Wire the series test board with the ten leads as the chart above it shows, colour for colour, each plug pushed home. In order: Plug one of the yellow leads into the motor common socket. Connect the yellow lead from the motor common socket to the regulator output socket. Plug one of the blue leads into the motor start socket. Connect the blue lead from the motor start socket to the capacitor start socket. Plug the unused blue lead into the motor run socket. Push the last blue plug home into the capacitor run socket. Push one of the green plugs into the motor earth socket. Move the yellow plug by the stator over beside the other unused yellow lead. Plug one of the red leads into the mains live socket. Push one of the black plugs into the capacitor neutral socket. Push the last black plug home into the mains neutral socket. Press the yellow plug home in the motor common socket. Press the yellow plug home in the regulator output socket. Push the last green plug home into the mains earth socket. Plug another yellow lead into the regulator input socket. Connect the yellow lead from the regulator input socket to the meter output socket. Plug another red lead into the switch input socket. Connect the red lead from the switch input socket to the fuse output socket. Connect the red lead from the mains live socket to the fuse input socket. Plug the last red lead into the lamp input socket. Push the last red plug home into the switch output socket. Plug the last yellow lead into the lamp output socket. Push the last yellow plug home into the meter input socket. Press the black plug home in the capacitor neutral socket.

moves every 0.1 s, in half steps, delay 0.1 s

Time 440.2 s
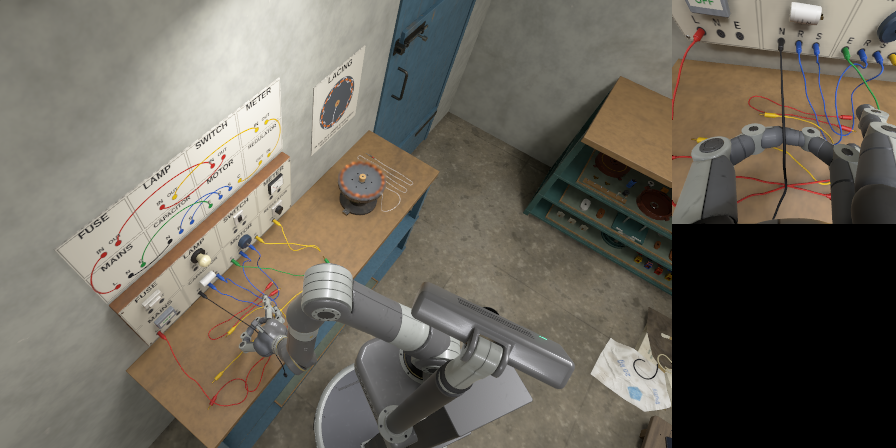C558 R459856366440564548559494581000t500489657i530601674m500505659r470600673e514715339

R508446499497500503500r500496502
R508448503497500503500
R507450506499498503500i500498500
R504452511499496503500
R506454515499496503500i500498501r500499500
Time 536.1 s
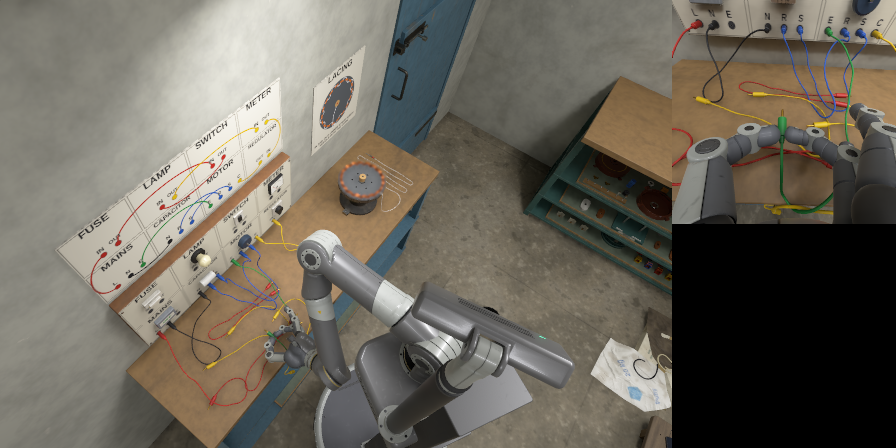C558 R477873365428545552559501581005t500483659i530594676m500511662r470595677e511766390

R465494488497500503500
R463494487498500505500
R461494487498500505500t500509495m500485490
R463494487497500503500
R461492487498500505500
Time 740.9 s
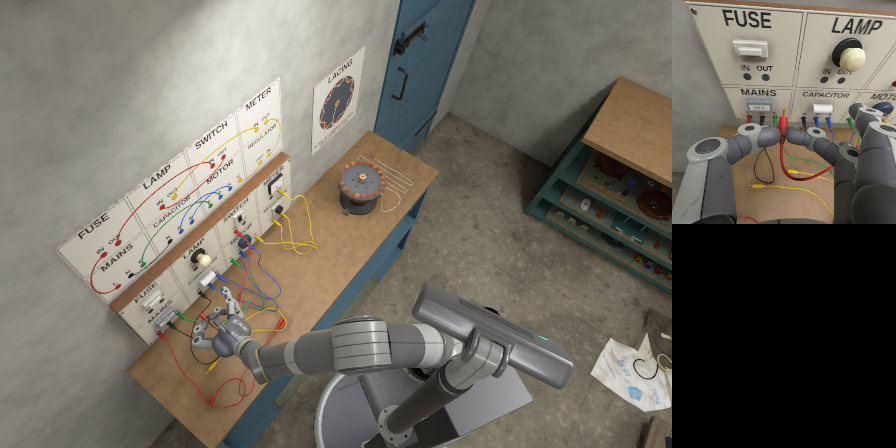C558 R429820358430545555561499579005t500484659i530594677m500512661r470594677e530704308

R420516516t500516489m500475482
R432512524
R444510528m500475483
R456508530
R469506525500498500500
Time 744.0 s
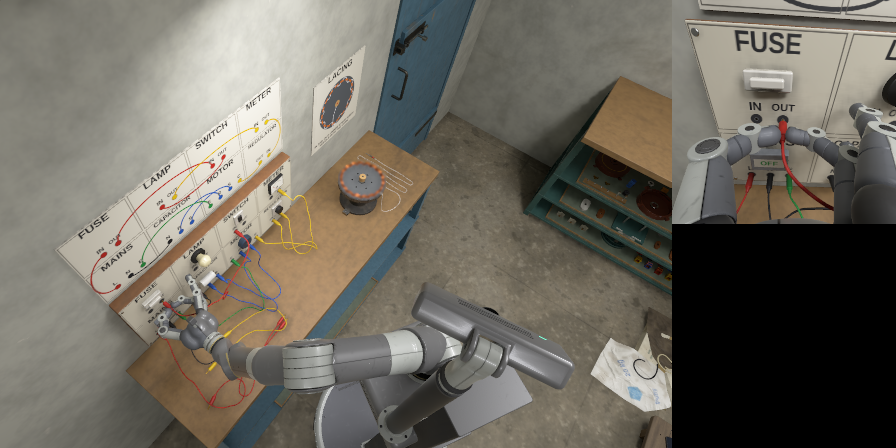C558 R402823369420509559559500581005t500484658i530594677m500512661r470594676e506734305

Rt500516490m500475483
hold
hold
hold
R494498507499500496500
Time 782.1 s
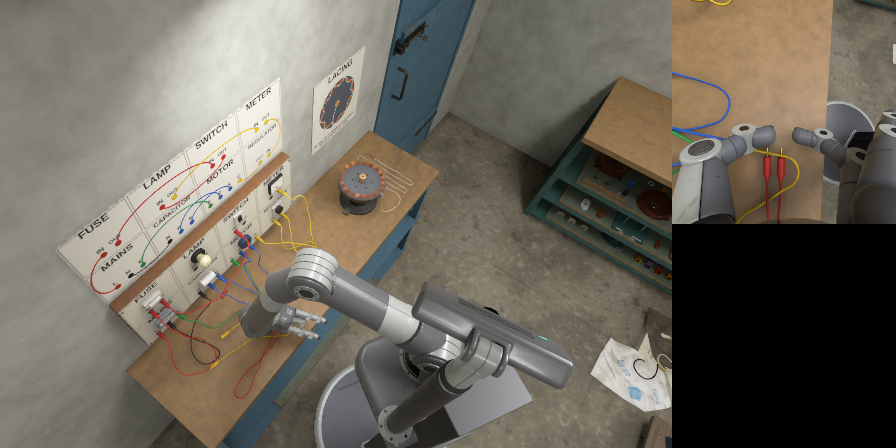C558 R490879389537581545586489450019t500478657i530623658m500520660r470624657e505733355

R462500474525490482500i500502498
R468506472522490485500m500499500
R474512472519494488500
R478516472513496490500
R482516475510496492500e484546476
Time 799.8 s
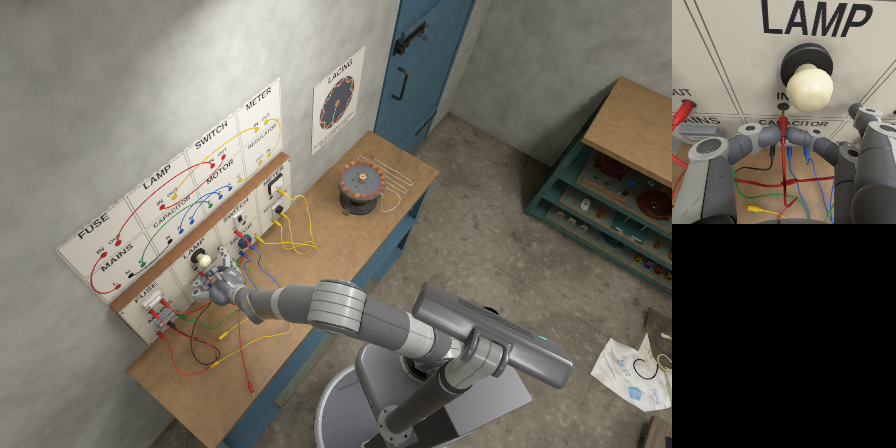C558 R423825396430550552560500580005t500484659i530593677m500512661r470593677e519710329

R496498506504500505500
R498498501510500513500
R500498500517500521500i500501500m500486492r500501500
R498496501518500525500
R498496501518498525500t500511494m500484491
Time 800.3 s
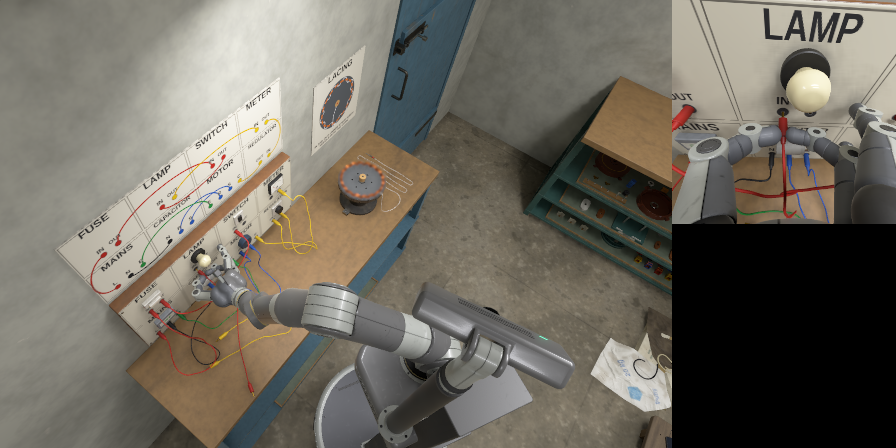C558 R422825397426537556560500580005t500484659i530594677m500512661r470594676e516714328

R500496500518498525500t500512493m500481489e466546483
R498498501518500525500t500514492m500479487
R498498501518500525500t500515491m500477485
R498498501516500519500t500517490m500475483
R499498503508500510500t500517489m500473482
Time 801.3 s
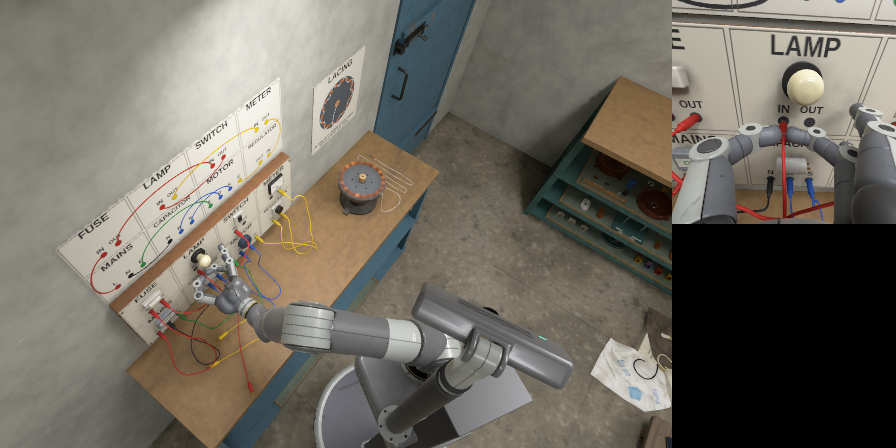C558 R422823396419507559559500581005t500485659i530594677m500513661r470594677e505729325

R499498503
hold
hold
R494498507499500498500
R487498511496500495500
R484496513496500495500
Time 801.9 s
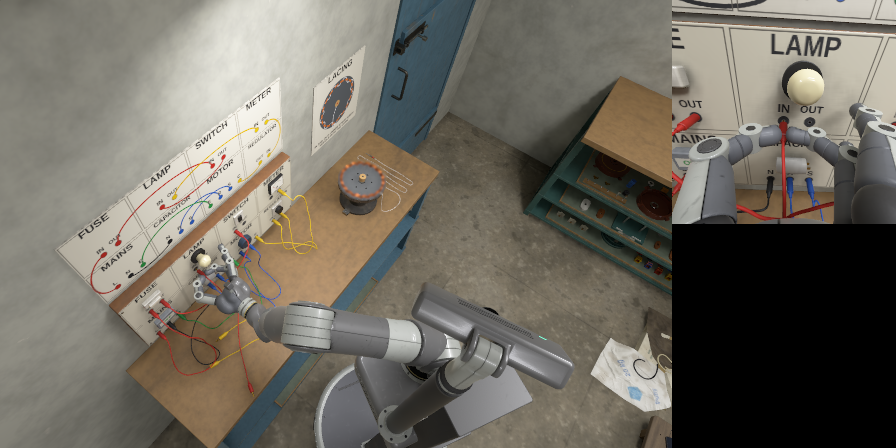C558 R421823397419508559559500581005t500485659i530594677m500513661r470594677e505728325

R485498512495500493500
R481498516495500493500
R479498517496500495500
R484500513497500497500
R485500512
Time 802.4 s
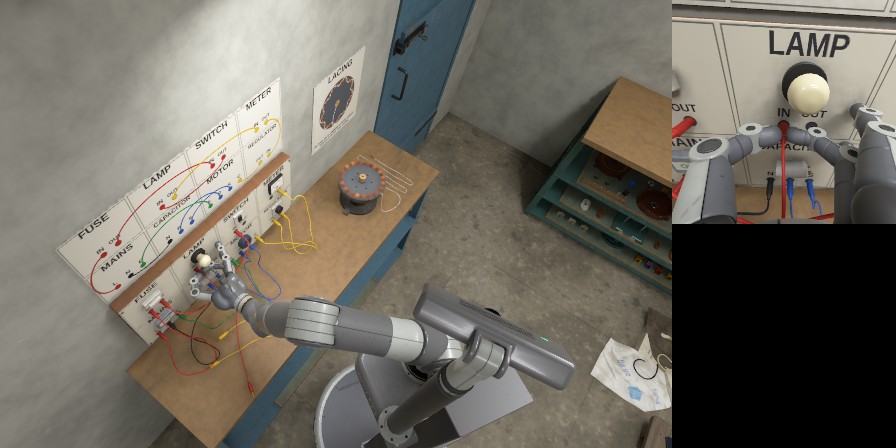C558 R419823398420514558559500581005t500485659i530595677m500513661r470594677e507726327

hold
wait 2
R487500511t500509495m500485492
R491500510t500501500m500499500
R494500507t500498500m500501500
R497500503t500497500m500503500
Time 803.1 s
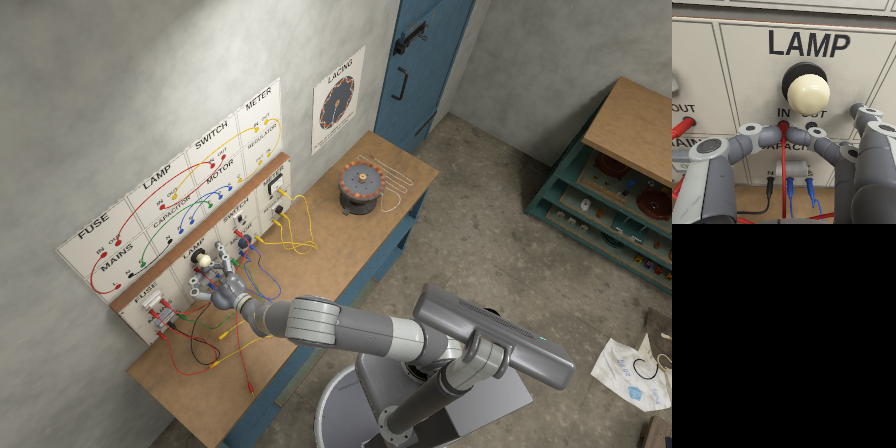C558 R419823398420515559559500581005t500485659i530595676m500513661r470594677e507725327

R501500502t500495500m500504500
R504500500t500494500i500506497m500506500r500509496
R510498494t500496499i500521487m500504499r500517491
R518494486t500499499i500521487r500517490
R532488477i500517489r500516489
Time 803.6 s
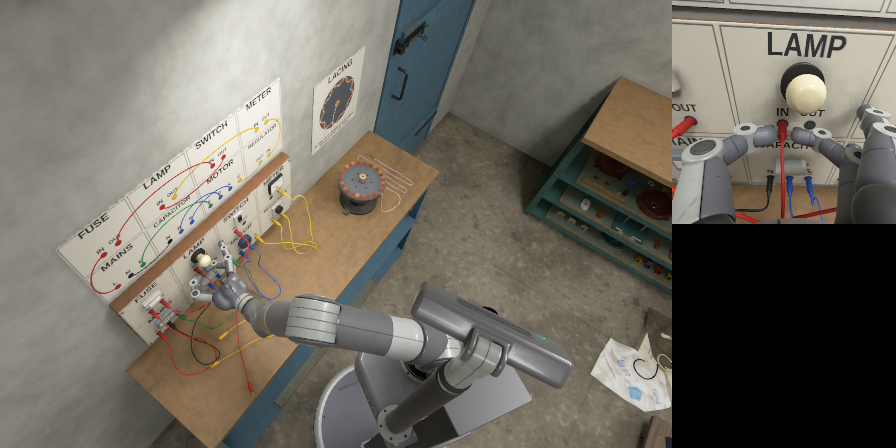C558 R421823398420515558559500581017t500479658i530607670m500519660r470606671e508724326

R541486469i500511492r500514489
R551486461i500508494r500511491e522472474
R560488457i500506495m500499500e523472472
R563490452499498498500r500504497e529468476
R561490453498494494500
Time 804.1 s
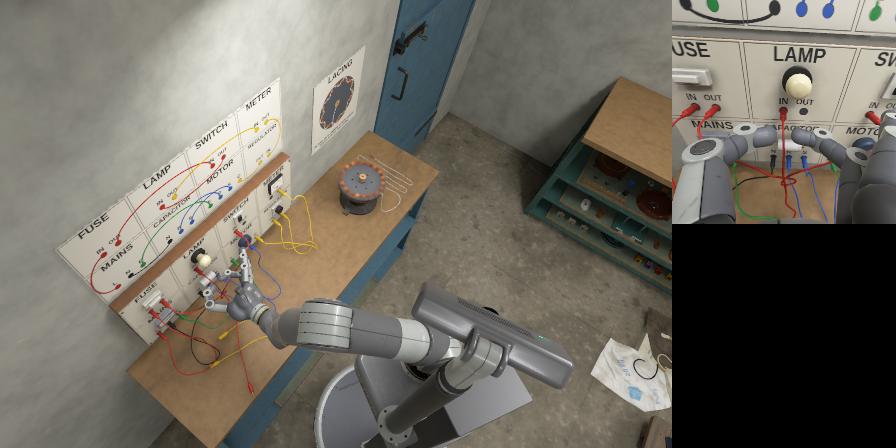C558 R434819387420516558558500581016t500479658i530623658m500519660r470623658e514717322

R547488460497488488500
R532488466495482483500
R523486472491478478500
R519484473491474476500
R518486474492472475500
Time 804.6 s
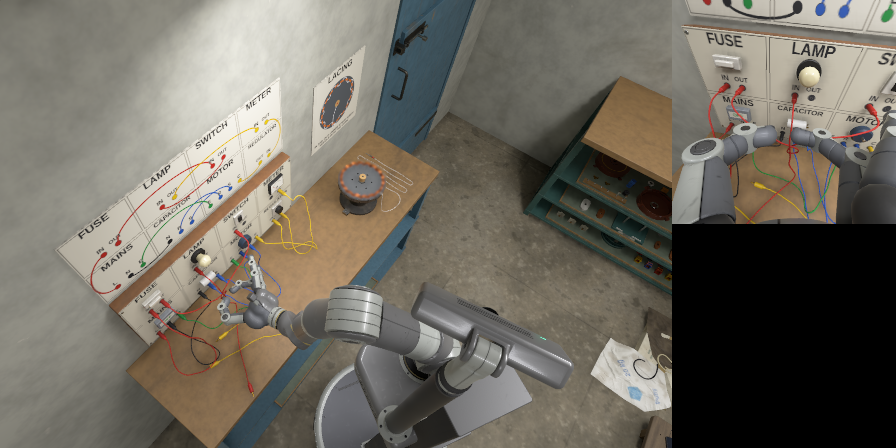C558 R445816376415531544545497589016t500479658i530624657m500518660r470625657e527704323

R518490474492472475500
R518498474494472474500
R520510475496472474500
R522518474498472473500
R522524474499470475500
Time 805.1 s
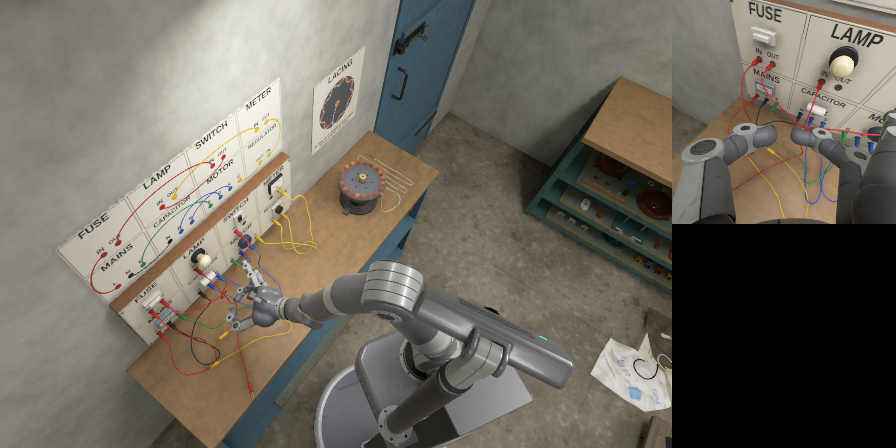C558 R450816368417552520519493598016t500479658i530624657m500518660r470625657e544692331

R521524477501468480500
R515522479500468489500e496502523
R510520481499466498500e482510524
R508520482499464503500e472516532
R507518484498464507500
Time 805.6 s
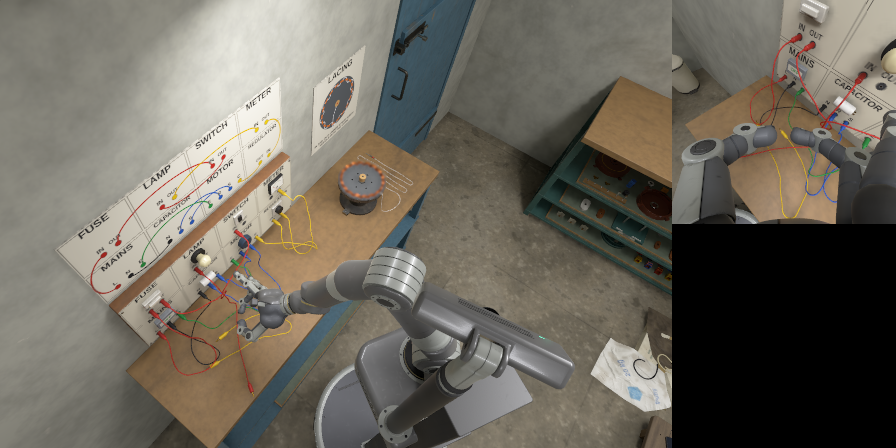C558 R455823361420560496488491599016t500479658i530624657m500518660r470625657e545692337

R504516483497462510500
R503516481497462510500
R504518483498462507500
R504518483501462502500
R504516483502462499500e471524518
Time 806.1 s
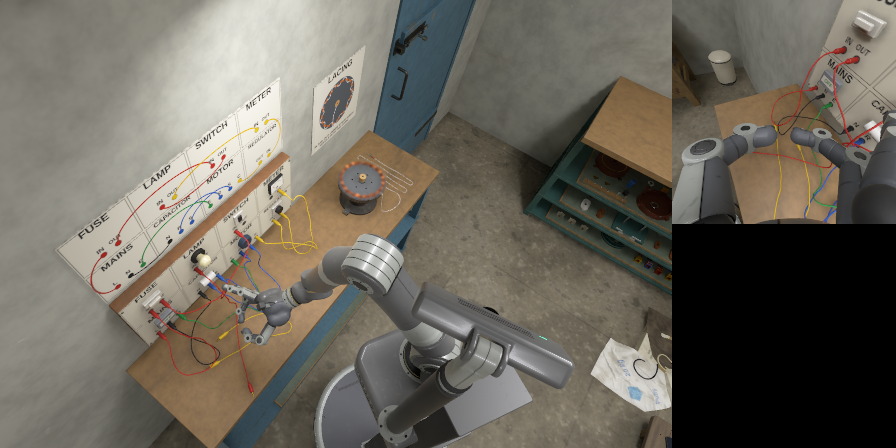C558 R456827356423555467455490589016t500479658i530624657m500518660r470625657e536698348

R502514482502464499500
R501516480503464497500
R503516481505462496500
R503516481505462496500
R501516480505464496500
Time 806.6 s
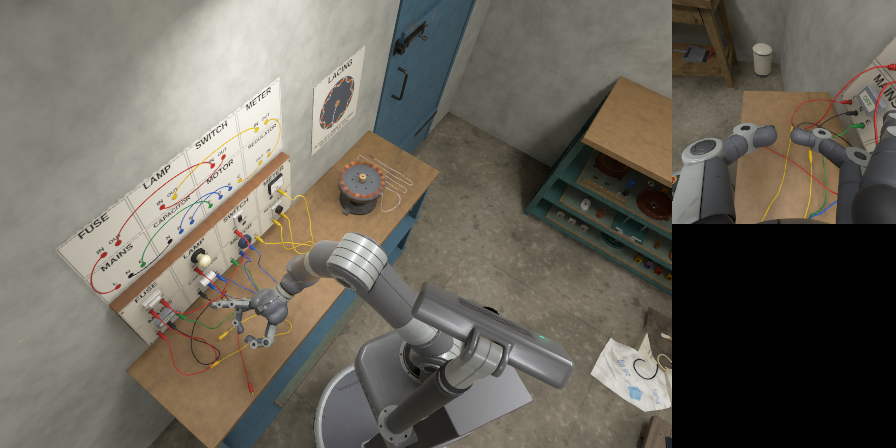C558 R457832350440558445427488567016t500479658i530624657m500518660r470625657e529704351

R501516480505464496500
R503514480506464498500e472524494
R503514480506464498500
R502518478506462498500
R500520478506462500500
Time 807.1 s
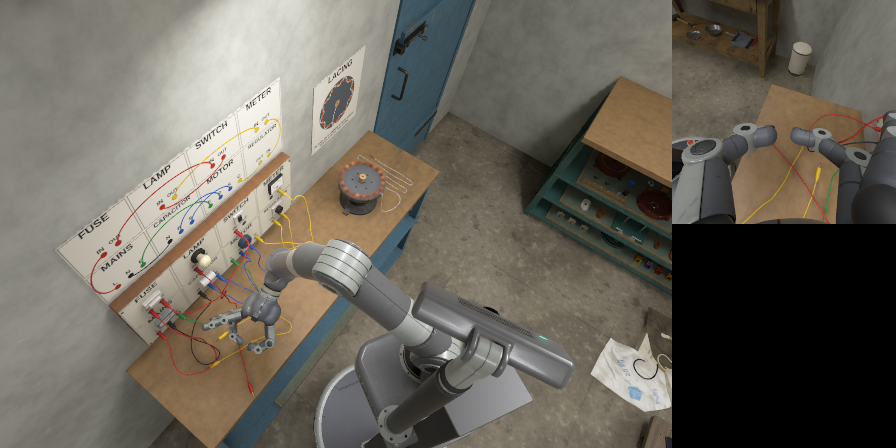C558 R459836344464562431408488537016t500479658i530624657m500518660r470625657e521710351

R500528478506464500500
R499536477506464500500
R497546475504464500500
R492552475504466500500
R494554474504466500500
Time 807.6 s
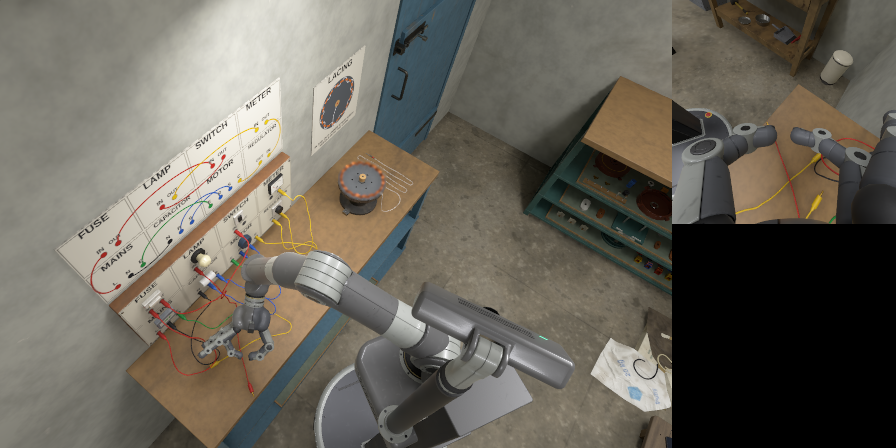C558 R459847337490566426401487501016t500479658i530624657m500518660r470625657e512721350

R494554474504466500500e459556477
R494556474505466502500
R495556476505468502500
R496552484504476500500
R497550493503484501500
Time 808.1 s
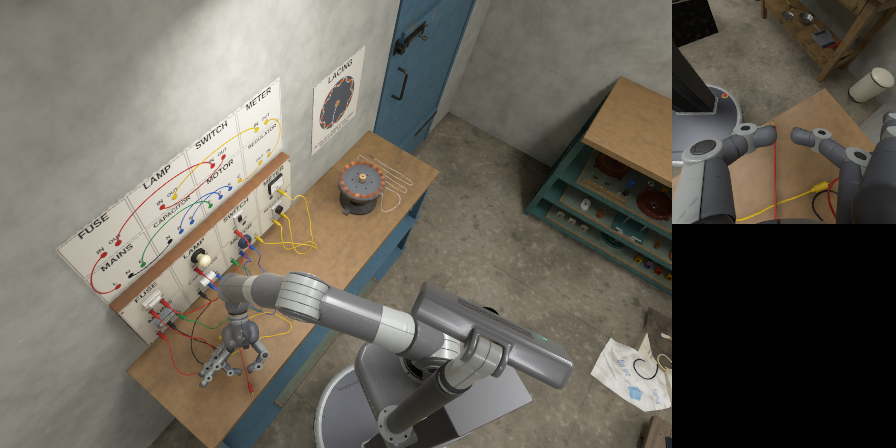C558 R458862331513569429406487469016t500479658i530624657m500518660r470625657e501736345

R497548499501492502500
R497548503
R498544507503500501500
R498538507
R498528505
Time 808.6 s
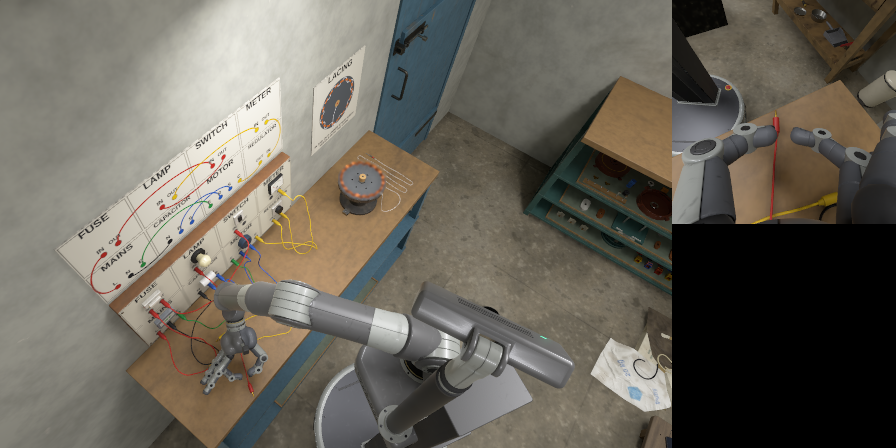C558 R457875331517570431408486463016t500479658i530624657m500518660r470625657e496748345

R499516503
R501508502
hold
hold
hold
R503504497500498500500
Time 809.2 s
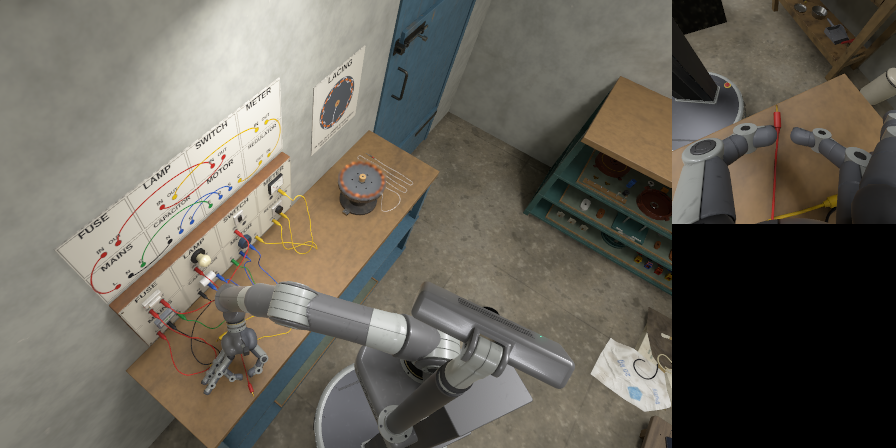C558 R457879332517570431408486464016t500479658i530624657m500518660r470625657e495752346

R506512493500496500500
R508522486500494500500
R511530483500494500500
R511530483500494500500
R508526486500496500500
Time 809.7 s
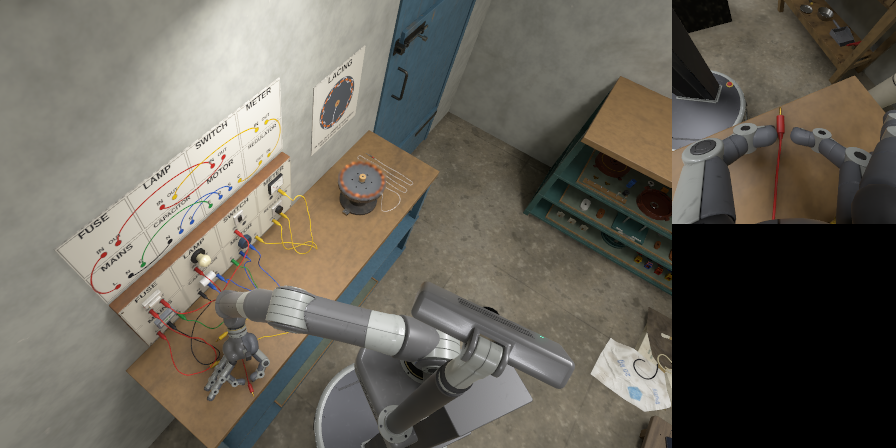C558 R459884329520570432409486460016t500479658i530624657m500518660r470625657e494755344

R505522491
R503518497
R502512499
R500506500
hold
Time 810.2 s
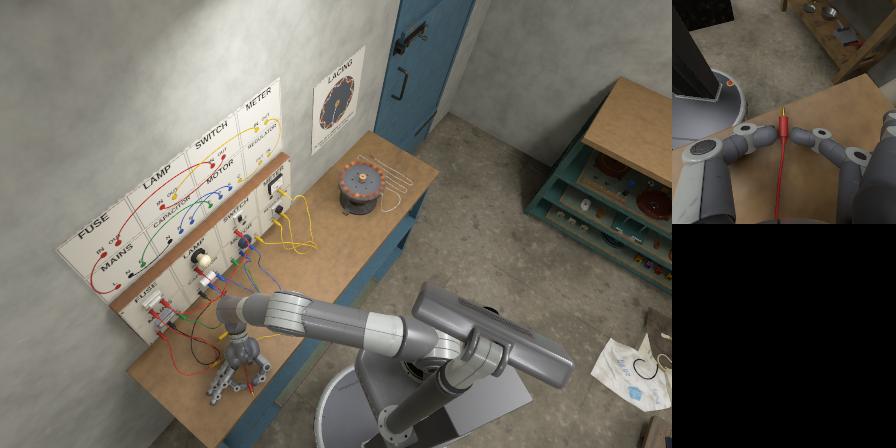C558 R460889327521570432410487459016t500479658i530624657m500518660r470625657e493760343

R500500500
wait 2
Rt500505500m500495500
hold
Rm500495500
Rt500504500m500495500
Rm500495500
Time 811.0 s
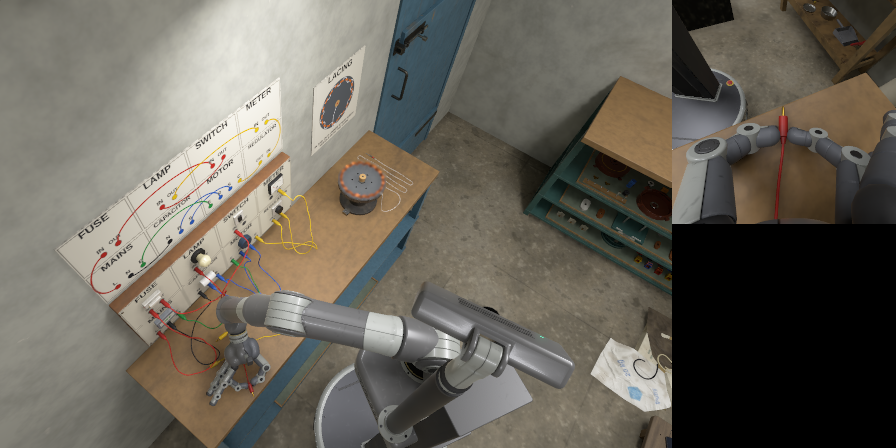C558 R460889327521570432410487459007t500483658i530624657m500514660r470625657e493760343

Rt500501498i500499501m500495497r500499501
Rt500507495i500494505m500487491r500496504
Rt500513491i500493506m500479485r500492507
R500496500i500492506r500492507
R500488500t500510494i500492506m500484490r500492507
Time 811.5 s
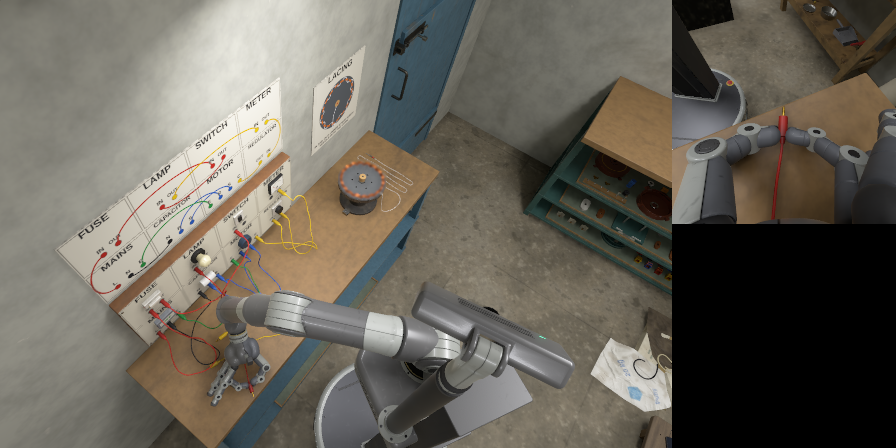C558 R460889327521570432410486459005t500484658i530620661m500512660r470622660e493760343

R502484499t500509494i500492506m500485490r500490507
R502482499i500492505m500486491r500491506
R500486500t500506496i500492505m500490494r500492505
Ri500492505r500492505
R501498502i500492505r500492504
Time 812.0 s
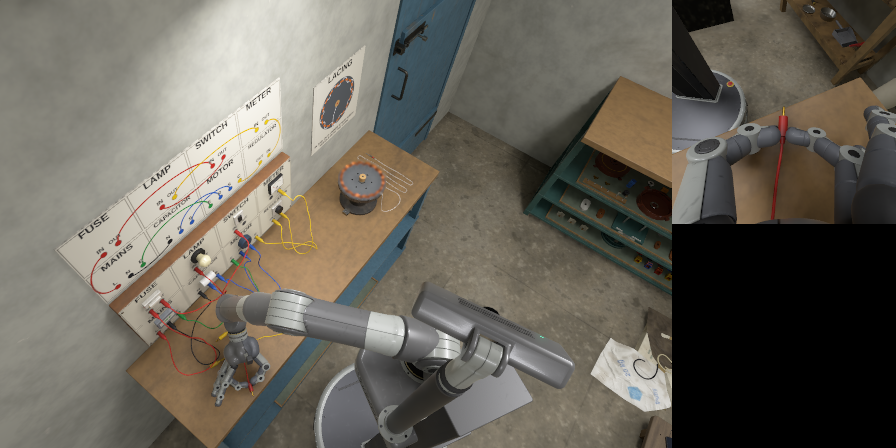C558 R460886327521570432410486459005t500484658i530608669m500512660r470608670e494757343

Ri500492504
Ri500494503r500496502
R506496498i500495502r500495502
R514492497
R525480499497502499500
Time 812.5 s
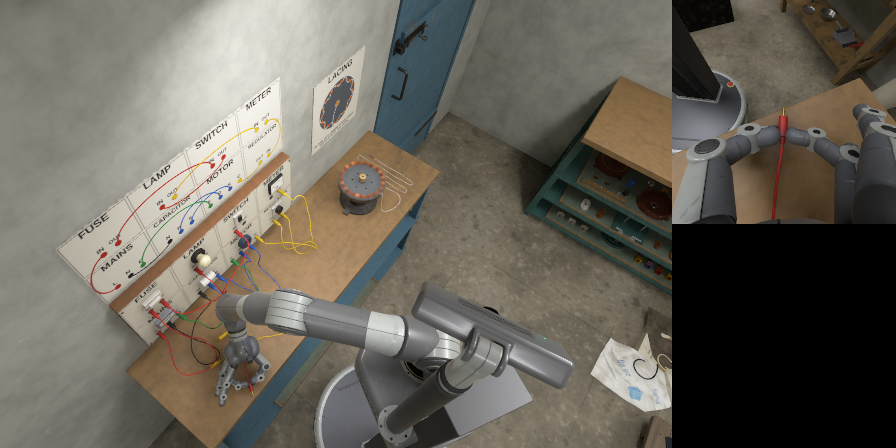C558 R460885327521570432410486459005t500484658i530597675m500512660r470599675e494756343

R538466498497504497500
R542452498493510494500
R538442498487516490500
R522440502484520487500t500508495i500499500m500487492r500499501
R506444504483522483500t500509494m500485490
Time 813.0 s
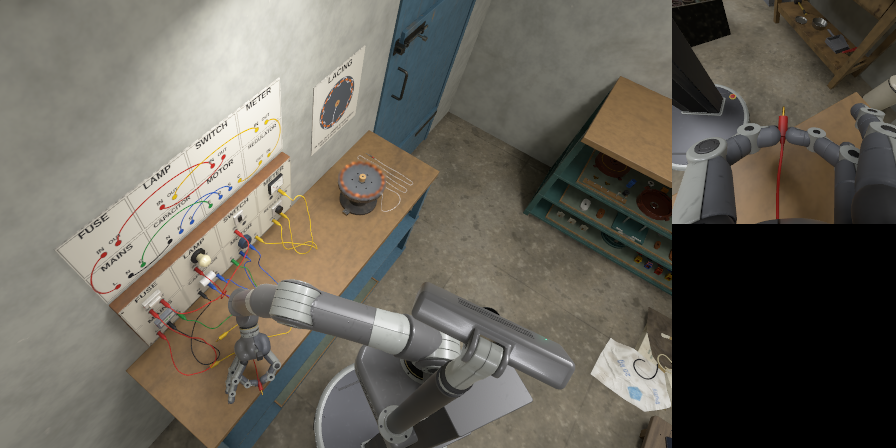C558 R469875326518566427406488467005t500484658i530596676m500512660r470596676e498745345

R494450507482524481500t500511493m500483489
R488454513482526481500t500512492m500481487
R492452523483528483500t500514491m500478485
R500450532484530487500e524480544
R505448539485532489500t500516490m500476484e528474545
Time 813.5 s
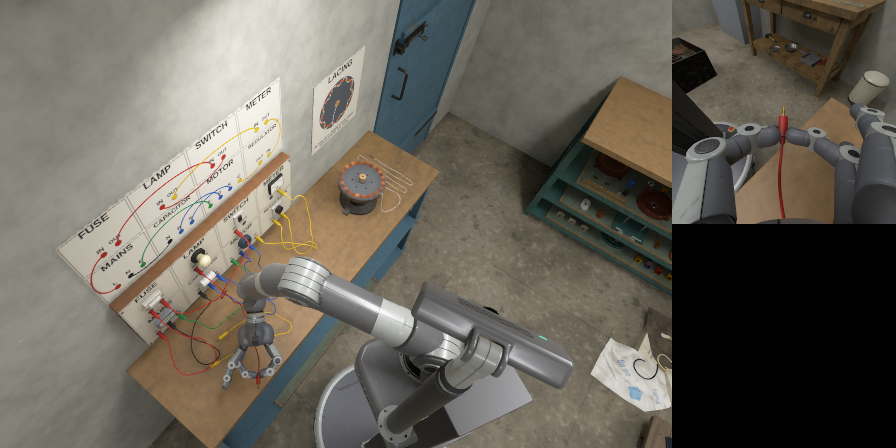C558 R468860329508551415400501492005t500484658i530595676m500512660r470595677e503739357

R505450545486534492500e533470547
R499452552490534495500t500515491i500499501m500477485r500499500
R492456557493536498500
R491458553494536500500t500512493i500498501m500481488r500499500
R494458550494536500500t500509495i500496502m500486492r500497501
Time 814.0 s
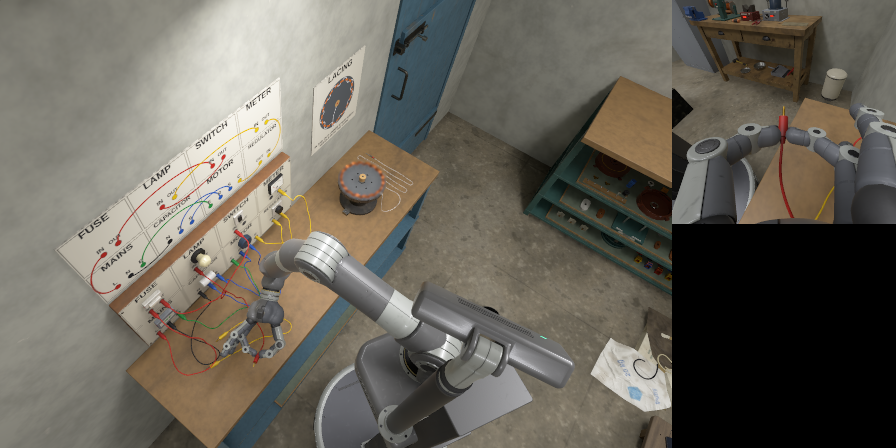C558 R467846342481543411403508524005t500484658i530594676m500512660r470594677e512730368

R499458546496538500500t500507496i500498501m500488493r500499501
R507458540496538501500i500501500
R514460535497536503500r500501499
R515464537497536503500e539460502
R515470539496536501500e535466501
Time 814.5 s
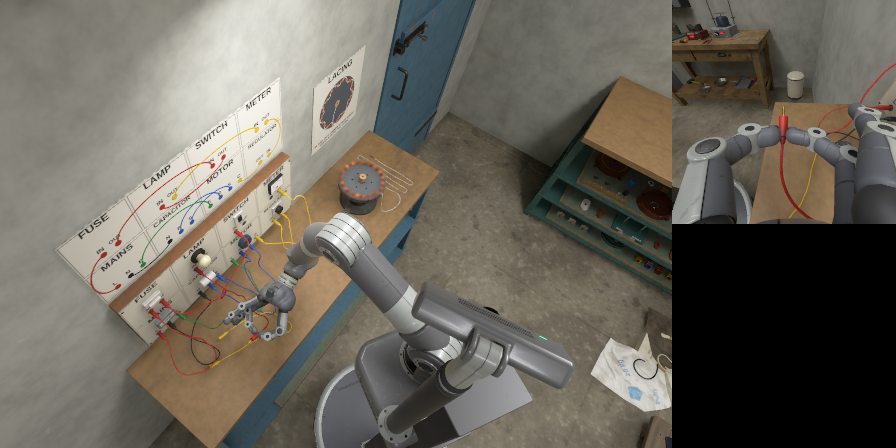C558 R467834355451539422418508556005t500484658i530593677m500512660r470592678e524718373

R517476543496536501500e535472508
R518482547497538503500e534478510
R519486548497538503500i500501499r500502500
R516484547497536503500
R516484547499536503500
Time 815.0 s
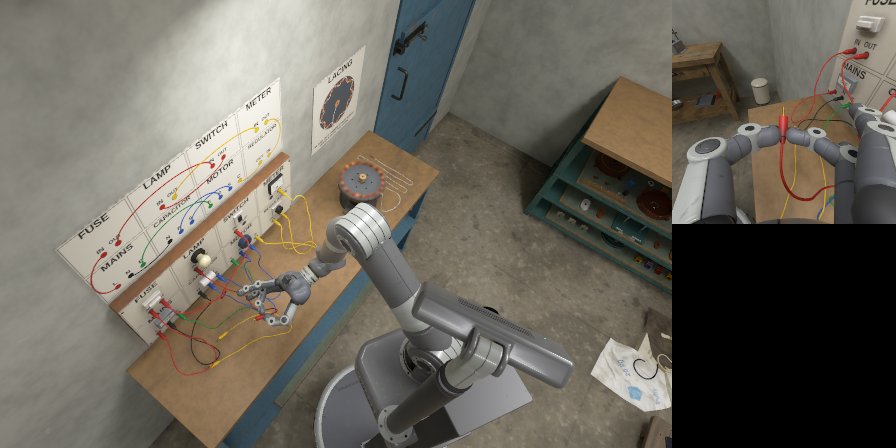C558 R471828368425536444443509582005t500484658i530594677m500512660r470594676e534710375

R519486548499538503500
R518486547499538503500
R515486544500534500500t500508495m500486492
R512486541500532494500e520474475
R512486536499530486500m500488493e521464455
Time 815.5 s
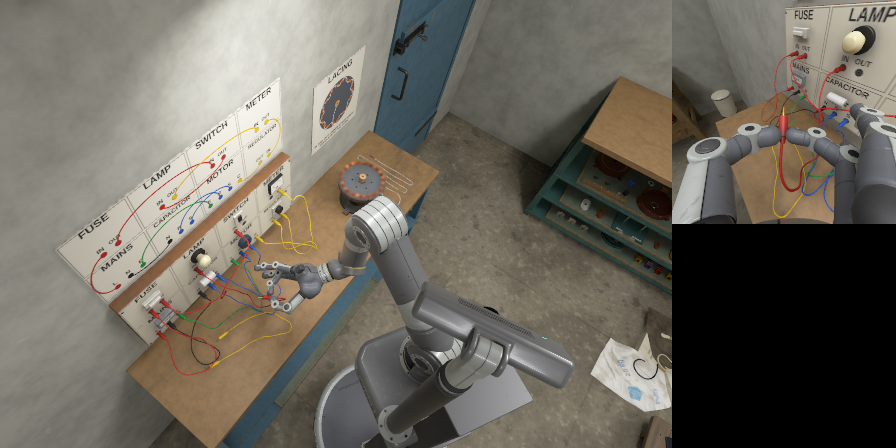C558 R475824382410534473474509596005t500484658i530595676m500512660r470595676e542705376

R510486531500526478500m500486492
R508488527501524474500t500510494m500484490
R506488528499524470500t500511493m500482489
R506488526498522468500t500513492m500479487
R505490524498522468500t500514491m500477485
